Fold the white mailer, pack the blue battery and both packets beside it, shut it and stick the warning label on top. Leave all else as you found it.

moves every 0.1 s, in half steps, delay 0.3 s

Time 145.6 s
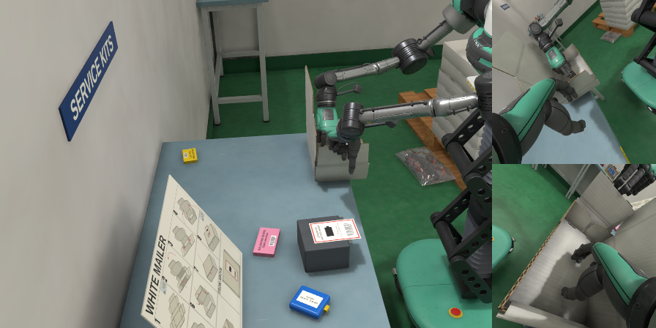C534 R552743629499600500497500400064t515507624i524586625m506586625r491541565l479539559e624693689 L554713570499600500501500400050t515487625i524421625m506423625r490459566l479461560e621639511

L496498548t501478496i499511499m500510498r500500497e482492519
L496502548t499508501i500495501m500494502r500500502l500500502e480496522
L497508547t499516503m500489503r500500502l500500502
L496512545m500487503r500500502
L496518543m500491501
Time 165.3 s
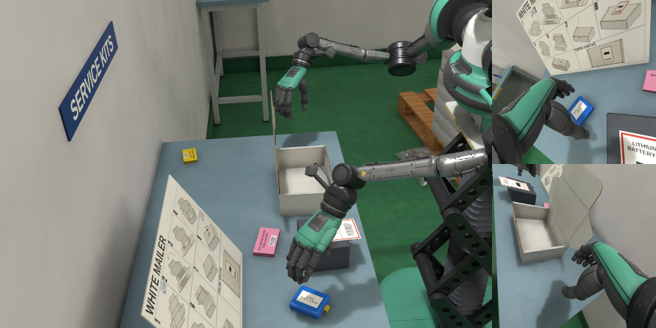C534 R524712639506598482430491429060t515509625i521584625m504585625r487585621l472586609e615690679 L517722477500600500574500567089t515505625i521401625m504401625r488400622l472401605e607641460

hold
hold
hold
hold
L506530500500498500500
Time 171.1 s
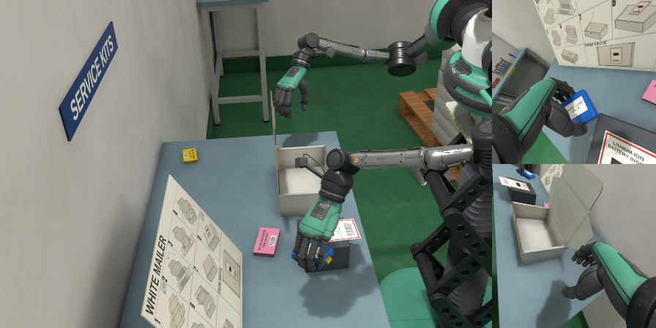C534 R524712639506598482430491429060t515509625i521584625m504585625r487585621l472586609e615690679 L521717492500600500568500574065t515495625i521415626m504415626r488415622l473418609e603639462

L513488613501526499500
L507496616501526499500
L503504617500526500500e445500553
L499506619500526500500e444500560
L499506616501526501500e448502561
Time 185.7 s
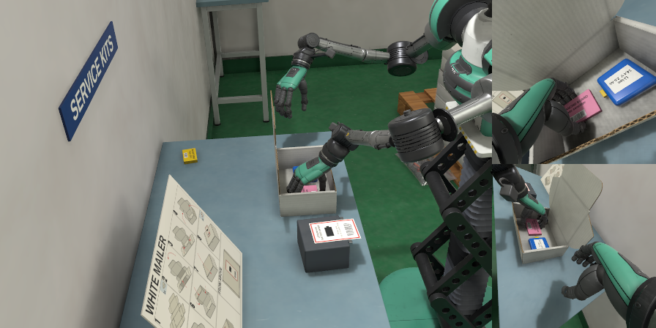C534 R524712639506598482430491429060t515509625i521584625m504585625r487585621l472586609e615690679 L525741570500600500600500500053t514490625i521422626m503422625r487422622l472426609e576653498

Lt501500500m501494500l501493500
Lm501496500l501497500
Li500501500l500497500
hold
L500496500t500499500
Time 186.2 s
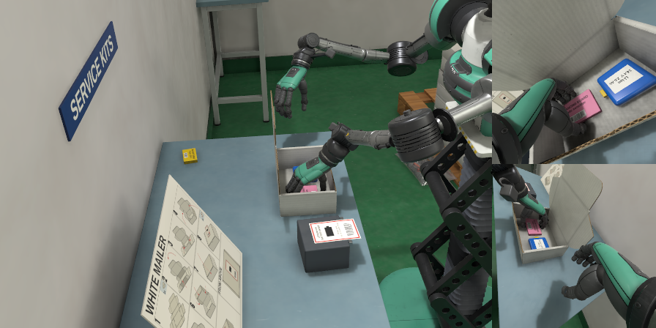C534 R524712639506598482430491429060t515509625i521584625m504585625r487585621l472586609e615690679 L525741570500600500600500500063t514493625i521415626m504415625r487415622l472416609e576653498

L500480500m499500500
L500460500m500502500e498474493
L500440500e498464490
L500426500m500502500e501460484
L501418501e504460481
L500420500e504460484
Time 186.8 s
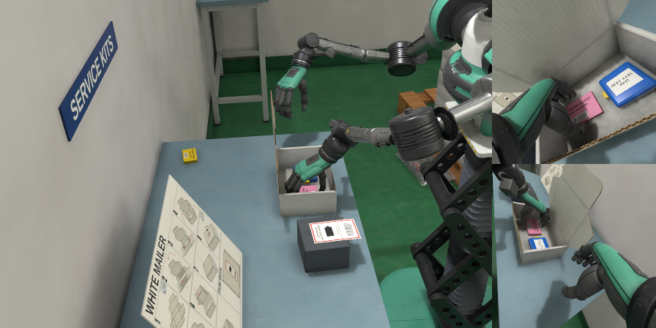C534 R524712639506598482430491429060t515509625i521584625m504585625r487585621l472586609e615690679 L525737570500600500600500500062t515491625i521415626m504413625r487415622l472413609e576651497

L500450500e503472491
L500482500
L500498500
hold
hold
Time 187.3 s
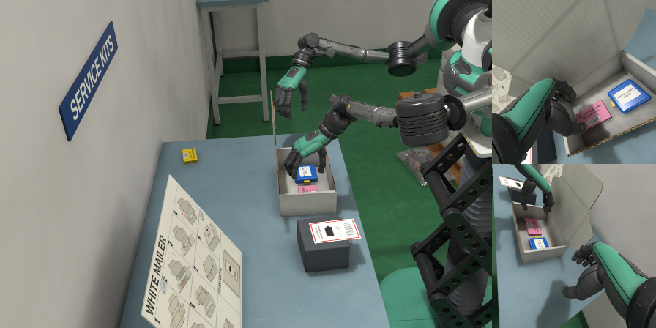C534 R524711639506598482430491429060t515509625i521584625m504585625r487585621l472586609e615690679 L526719570500600500600500500061t515491625i521415626m504415625r487415622l472413609e577641493

hold
R459478497504516498500t500497500i500503500m500503500r500503500l500503500 L517468470504514501500
R418458495508530500500 L535438439508528500500
R401446490510536501500 L541424423510534501500
R402446488510536501500 L542424422510536501500
R401446490511536500500 L544424426508536500500e598472406
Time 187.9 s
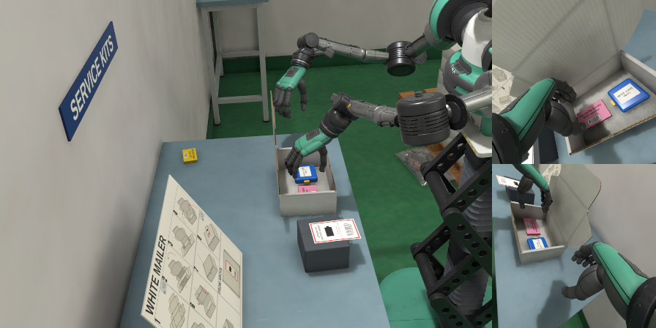C534 R518709640505598483425493435063t515508625i521586626m504586625r487586621l472589609e608687677 L528714566500600502600501493061t515491625i521415626m504415625r487415622l472413609e582638483

R399448494511536500500 L544424429510536498500
R398450495511536502500 L543424430510536498500
R398456495511538502500 L541424429510536501500
R396460494511536502500 L540424428510536501500
R401464492510534501500 L540426428510536498500
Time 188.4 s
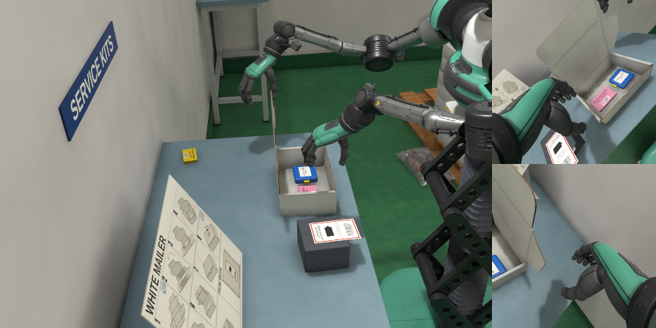C534 R491695638502600492408499461065t515507625i521587625m504587625r487588621l472589609e587674665 L539695546501600510592503462061t515491625i521415626m504415625r487415622l472413609e609632459

R436476495507522501500 L540426428510536498500
R476490499 L540426433510536501500
L528450458507524501500
L514478485
hold
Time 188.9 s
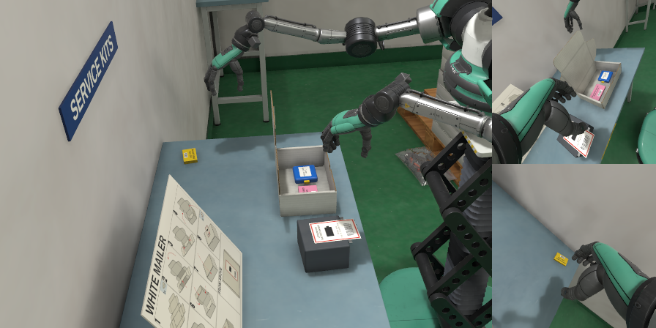C534 R469687637501600499401501486065t515507625i521587625m504587625r487588621l472589609e574657651 L550675528505598517576508435061t515491625i521415626m504415625r487415622l472413609e633637451

hold
hold
hold
R501498499 L501500499
L499500499
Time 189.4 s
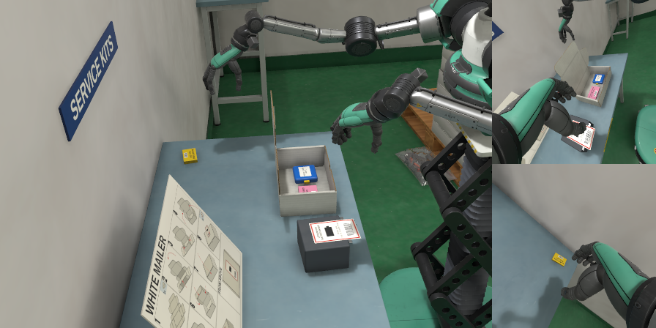C534 R469687637500600500401500487065t515507625i521587625m504587625r487588621l472589609e574657651 L552671524506598519571509430061t515491625i521415626m504415625r487415622l472413609e635638451

L499500499
hold
hold
B502500500
B507500500
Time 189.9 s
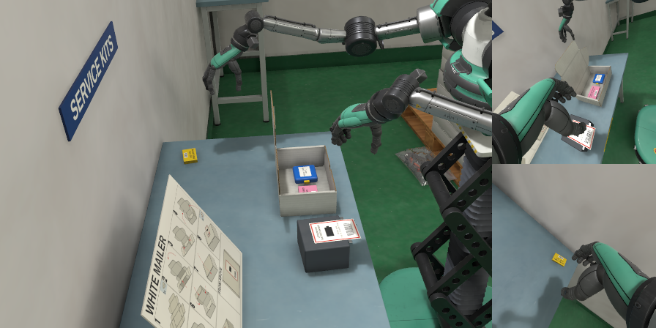C534 R469687637500600500401500487065t515507625i521587625m504587625r487588621l472589609e574657651 L552671524506598519571509430061t515491625i521415626m504415625r487415622l472413609e635638451

B515500500
B523500500
B529500500
B533500500
B535499500
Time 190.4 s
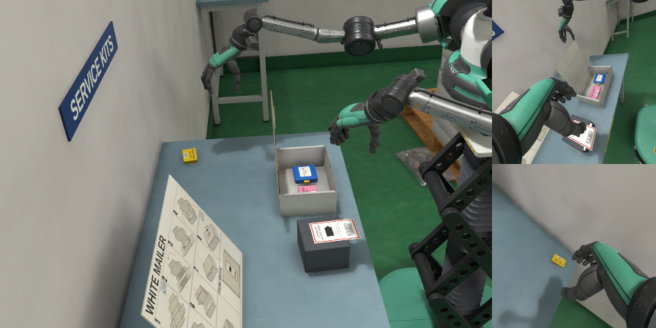C534 R466686637500600500401500487065t515507625i521587625m504587625r487588621l472589609e569657651 L549670524505598519571510430061t515491625i521415626m504415625r487415622l472413609e629638451

B534499500
B531500500
B525500500
B518500500
B510500500
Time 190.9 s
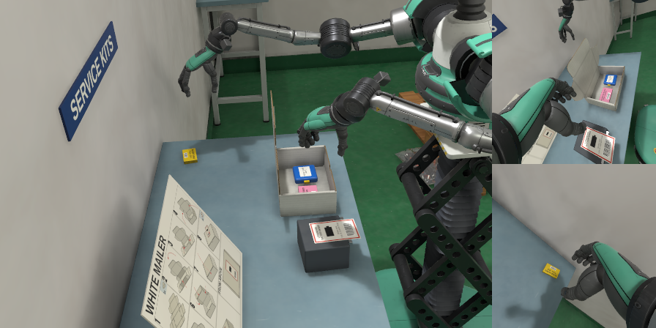C534 R447687637500600500401500487065t515507625i521587625m504587625r487588621l472589609e551657651 L530671524506598519571509430061t515491625i521415626m504415625r487415622l472413609e611638451

hold
hold
hold
hold
hold
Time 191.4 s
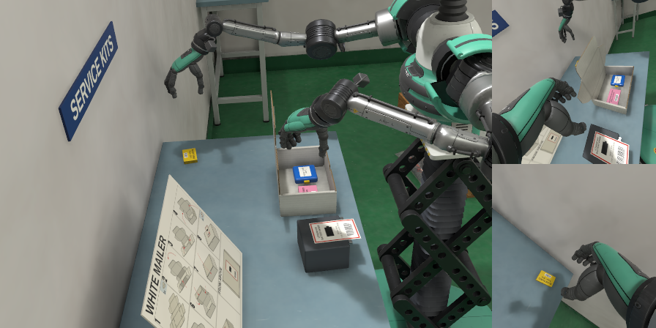C534 R440687637501600500401501487065t515507625i521587625m504587625r487588621l472589609e546657651 L523671524506598519571509430061t515491625i521415626m504415625r487415622l472413609e606638451

hold
hold
hold
hold
R500502500 L500502500
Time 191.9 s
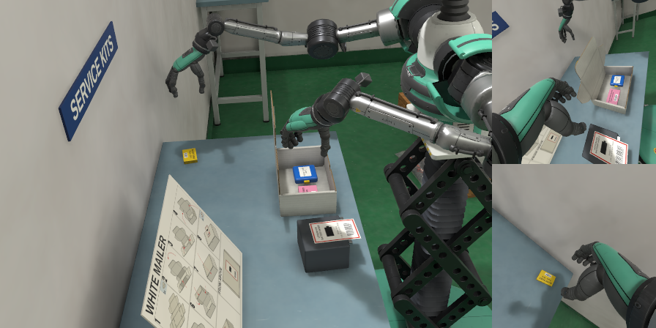C534 R441687637500600500401500487065t515507625i521587625m504587625r487588621l472589609e546657651 L523671524506598519571509430061t515491625i521415626m504415625r487415622l472413609e606638451

R500514500e500518497 L500512500e500514500
R500528500e497536497 L500526500e497530500
R500544500e496552499 L500540500e497544500
R499548501e496558499 L497548500e497546500
R499552501e496558499 L497550500e497546500
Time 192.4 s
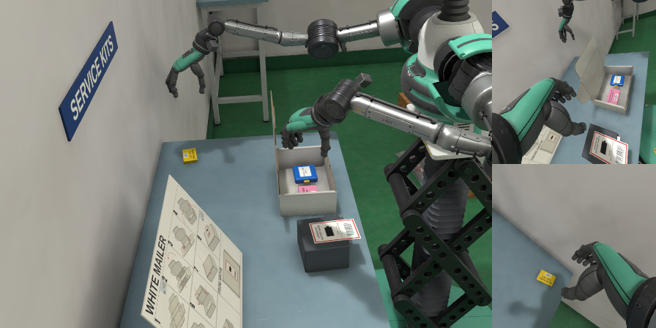C534 R441688637500600500401500486065t515507625i521587625m504587625r487588621l472589609e546658651 L524672524506598519571509430061t515491625i521415626m504415625r487415622l472413609e606638451

R500546500500500500500e496554502 L500544500500500500500e497544500
R500540500e494552503 L501540501e499542499
R501536501e494550503 L500536500e497540500
R501534501e494548503 L500534500e497538500
R500534500e494546503 L500534500e499536499
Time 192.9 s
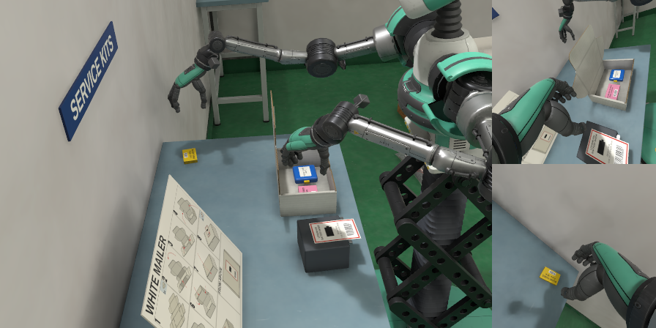C534 R441701637501600500401501486065t515507625i521587625m504587625r487588621l472589609e545673651 L523685524506598519571509430061t515491625i521415626m504415625r487415622l472413609e606650451

R500536500e493546502 L500536500e499536499
R500534500e493548502 L500534500e497534500
R501534501e492548503 L500532500e499532499
R501534501e493550505 L500536500e500528500
R500534500e492550503 L500534500e500528500
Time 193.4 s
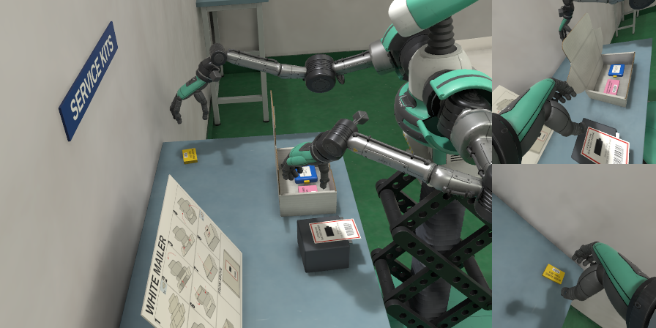C534 R441711637501600500401500486065t515507625i521587625m504587625r487588621l472589609e544687652 L523695524506598519571509430061t515491625i521415626m504415625r487415622l472413609e606660451

R500536500e492552503 L503536500e500532500
R500534500e492552503 L501534501e500532500
R501532501e492552503 L500534500e501530501
R503524500e490550502 L503528500e501528501
R501512499e490542502 L503516500e503522503
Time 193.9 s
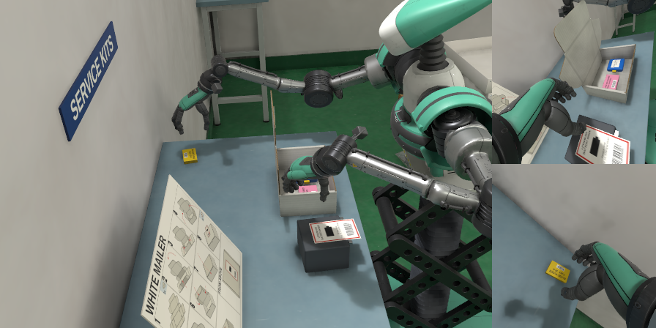C534 R441722637501600500401501486065t515507625i521587625m504587625r487588621l472589609e542703653 L523705524506598519571509430061t515491625i521415626m504415625r487415622l472413609e606670451

R501500499 L503504500
R501496501
hold
hold
hold
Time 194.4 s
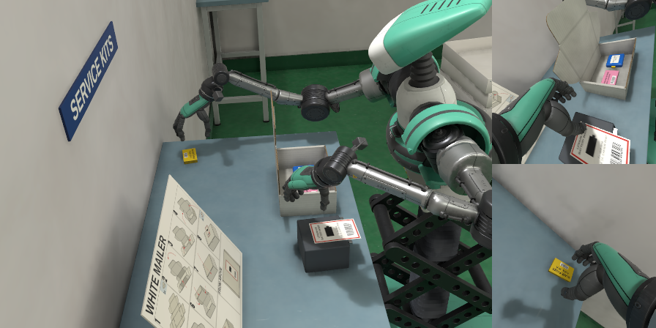C534 R441727637501600500401501486065t515507625i521587625m504587625r487588621l472589609e540712653 L524710524506598519571509430061t515491625i521416626m504415625r487415622l472413609e606675451

R473506497501502501500
R453506497
R465502497
hold
hold
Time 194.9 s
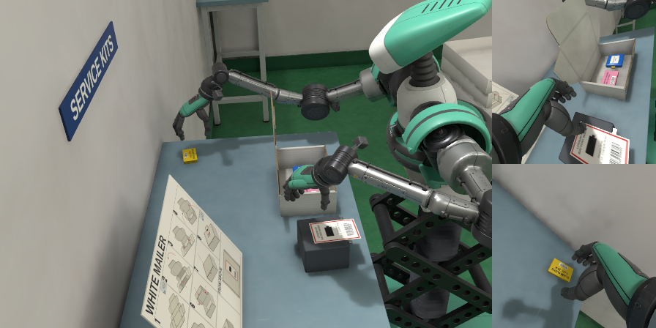C534 R439726637500600500401500487066t515507625i521587625m504587625r487588621l472589609e539710652 L524710524506598519571509430061t515491625i521415626m504415625r487415622l472413609e606674451

hold
hold
hold
R499502501
R499502501
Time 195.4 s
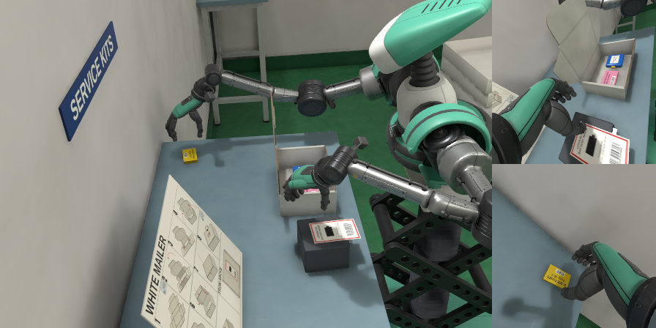C534 R434726637500600500401500487066t515507625i521587625m504587625r487588621l472589609e537706650 L524710524506598519571509430061t515491625i521415626m504415625r487415622l472413609e606674451

hold
hold
R499530499500496500500
R496560496500494500500
R498568496500494500500
R497558497500494500500
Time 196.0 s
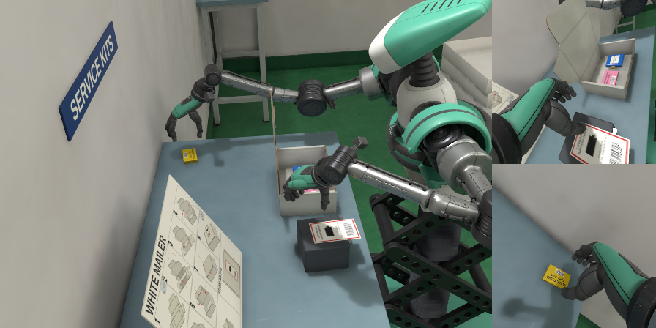C534 R434729637500600500401500486066t515507625i521587625m504587625r487588621l472589609e537706650 L524710524506598519571509430061t515491625i521415626m504415625r487415622l472413609e606674451

R500548500
R500536500
R500520500
hold
hold
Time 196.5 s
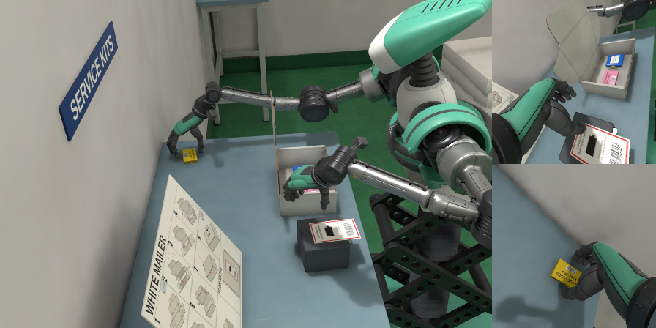C534 R434743636500600500402500482066t515507625i521587625m504587625r487588621l472589609e539711649 L524710524506598519571509430061t515491625i521415626m504415625r487415622l472413609e606674451

Rt500502500i500498500m500497500r500497500l500498500
Rt500504500i500495500m500495500r500495500l500496500
Rr500495500l500496500
Rt500504500i500495500m500495500r500495500l500496500
Rt500504500i500495500m500495500r500495500l500496500
Rt500504500i500495500m500495500r500495500l500496500
Rt500504500i500495500m500495500r500495500l500496500
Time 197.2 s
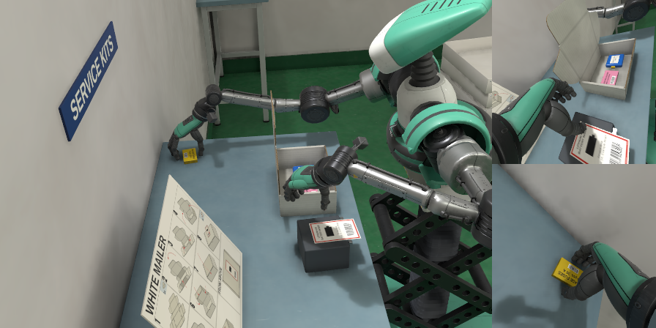C534 R434744636500600500402500482059t515509625i521583625m504583625r487583621l472585609e539711649 L524710524506598519571509430061t515491625i521415626m504415625r487415622l472413609e606674451

Rt500504500i500495500m500495500r500495500l500496500
Rt500504500i500495500m500495500r500495500l500496500
Rt500505500i500495500m500495500r500495500l500496500
Rt500505500i500495500m500495500r500495500l500496500
Rt500506500i500494500m500495500r500495500l500496500
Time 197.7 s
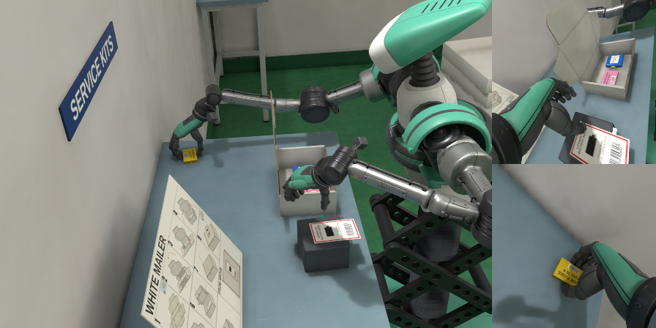C534 R434744636500600500402500482048t515512625i521575626m504575625r487575621l472578609e539711649 L524710524506598519571509430061t515491625i521415626m504415625r487415622l472413609e606674451

Rt500502500i500499500m499500500r500494500l500495500
Rt500507499i500498499m500500499r500499500l500494500
Rt501512498i500496498m500499499r500499500
Rt501515498i500494499m500497499r500498499
Rt500513498i500494499r500498499
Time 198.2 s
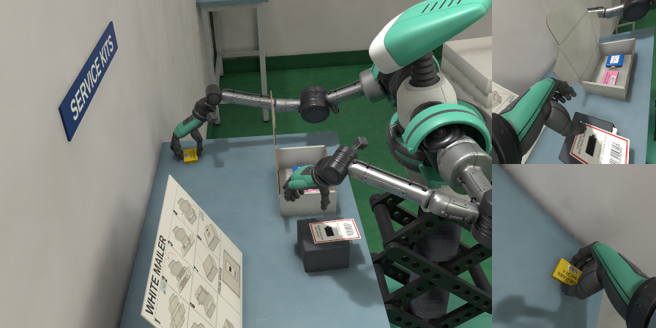C534 R434744636500600500402500482042t515513625i521571626m504571626r487569622l472572609e539711649 L524710524506598519571509430061t515491625i521415626m504415625r487415622l472413609e606674451

Ri500493499m500496499l500499500
hold
hold
hold
hold
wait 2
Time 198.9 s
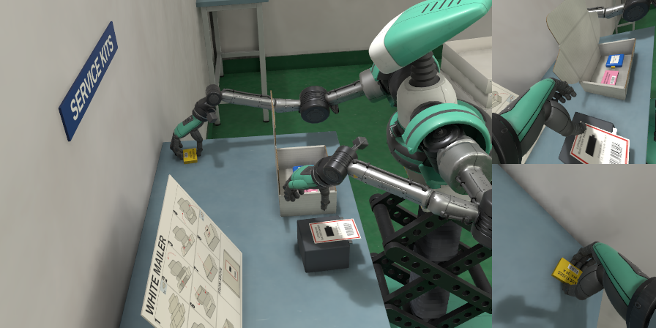C534 R434744636500600500402500482040t516515624i521571625m504570625r487570621l472567609e539711649 L524710524506598519571509430061t515491625i521415626m504415625r487415622l472413609e606674451

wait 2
R500498500
R500488500
R500472500
R500450500 L500498500
R503434500t498513499
R503426500
R501432501
R500456500
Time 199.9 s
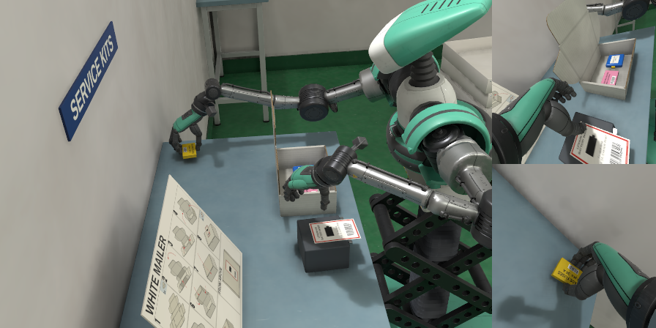C534 R434735636500600500402500482040t515515624i521571625m504571625r487570621l472567609e538708649 L524710524506598519571509430061t515491625i521415626m504415625r487415622l472413609e606674451

hold
hold
R500500500
R500498500
R500486500e501488499 L503490500e503486500
R503470500e505468494 L503474500500500503500e506470500
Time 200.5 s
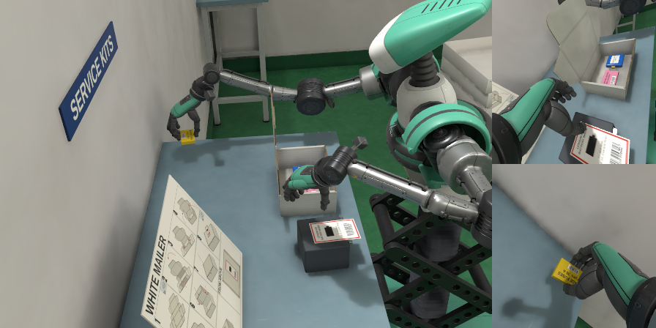C534 R434726636500600500402500482040t514515625i521570625m504571625r487570621l472567609e536704649 L524710524506598519571509430061t515491625i521415626m504415625r487415622l472413609e606674451

R503454500t501513498r501498500e508448488 L503458500e506458500
R503444500500500503500e508438488 L503448500e500458500
R501448499e508436488 L503450500e497462500
R500452500e507434490 L500452500e499462499
R500460500e507434490 L500458500e499462499
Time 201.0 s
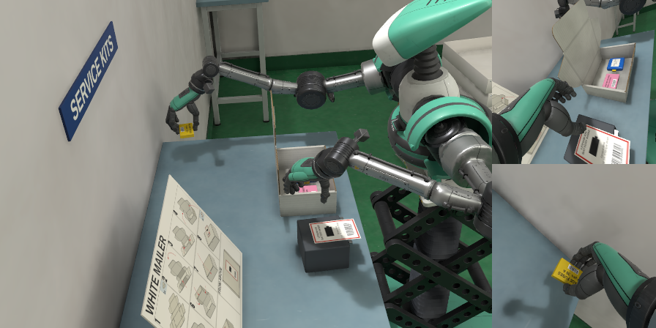C534 R434716636499600500402499482040t515515625i521570625m504571625r488570622l472567609e537694648 L524702524505598519571510430061t515491625i521415626m504415625r487415622l472413609e607667451

R500460500e508432488 L500458500e497462500
R500458500e507430487 L500458500e497460500
R500458500e505428488 L500458500e497460500
R499458499500500500500e505426488 L500458500e497462500
R499462499e504426487 L499460501e496466502
